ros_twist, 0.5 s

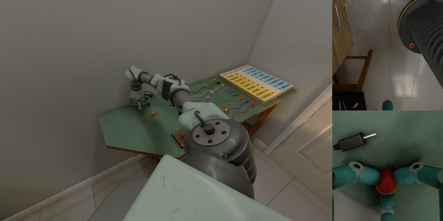R 539 -550 6, 0 0 -100, 28 96 0, 20, tips 0 -19 131, 15 8 132, -16 9 132. L 348 240 339, 0 0 -100, 0 -100 0, 142, tips 0 82 147, 71 -41 147, -71 -41 147. Base. Head -60 44. Camera 67 -72 605, 36 -62 -70, -87 -50 0

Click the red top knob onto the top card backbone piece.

right_twist: {linear: {x: -0.019, y: 0.016, z: 0.189}, angular: {x: 0.00, y: 0.00, z: 0.00}}
right_gripper: {position: 0.005}
right_thumb: {thumb_x: 0.000, thumb_y: 0.000, thumb_z: 0.000}
right_index: {index_x: 0.000, index_y: 0.000, index_z: 0.000}
right_middle: {middle_x: 0.000, middle_y: 0.000, middle_z: 0.000}
left_twist: {linear: {x: 0.000, y: 0.000, z: 0.000}, angular: {x: 0.00, y: 0.00, z: 0.00}}
left_gripper: {position: 0.142}
left_thumb: {thumb_x: 0.000, thumb_y: 0.000, thumb_z: 0.000}
left_index: {index_x: 0.000, index_y: 0.000, index_z: 0.000}
left_middle: {middle_x: 0.000, middle_y: 0.000, middle_z: 0.000}
cmd_vel: {linear: {x: 0.000, y: 0.000}, angular: {z: 0.000}}
head: {pan: 0.00, tilt: 0.00}
